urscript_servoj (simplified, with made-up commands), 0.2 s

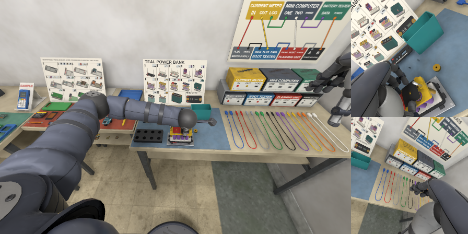R joints 113 53 -69 120 -93 102 -114, 444 -193 440, 0 0 -100, 100 0 0, 96, tips 15 -12 123, 21 106 124, 4 106 125, -13 107 122, -28 104 102. L joints 76 33 -95 106 37 -87 95, 548 131 84, -1 7 -100, -95 -30 -1, 22, tips 16 -21 107, 17 -70 109, 6 -45 63, -10 -43 56, -22 -42 51. Torso joints 759. Base. Camera 126 28 620, 66 24 -71, 34 -94 0
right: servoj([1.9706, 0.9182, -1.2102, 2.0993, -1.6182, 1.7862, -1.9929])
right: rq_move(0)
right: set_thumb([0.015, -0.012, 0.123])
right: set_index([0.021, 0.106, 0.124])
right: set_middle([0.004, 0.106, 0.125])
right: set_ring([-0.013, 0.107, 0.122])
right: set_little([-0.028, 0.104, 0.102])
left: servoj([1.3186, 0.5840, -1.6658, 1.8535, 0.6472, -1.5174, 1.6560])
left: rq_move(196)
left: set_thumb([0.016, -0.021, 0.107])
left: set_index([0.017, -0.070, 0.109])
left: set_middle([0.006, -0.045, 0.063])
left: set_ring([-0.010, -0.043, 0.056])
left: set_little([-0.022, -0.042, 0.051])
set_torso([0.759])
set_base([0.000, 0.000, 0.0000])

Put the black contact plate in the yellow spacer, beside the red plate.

right: servoj([1.9716, 0.9188, -1.2094, 2.0999, -1.6170, 1.7871, -1.9925])
left: servoj([1.3257, 0.5889, -1.6592, 1.8644, 0.6552, -1.5275, 1.6525])
left: rq_move(236)
left: set_thumb([0.017, -0.026, 0.105])
left: set_index([0.018, -0.063, 0.106])
left: set_ring([-0.011, -0.043, 0.056])
left: set_little([-0.021, -0.042, 0.052])
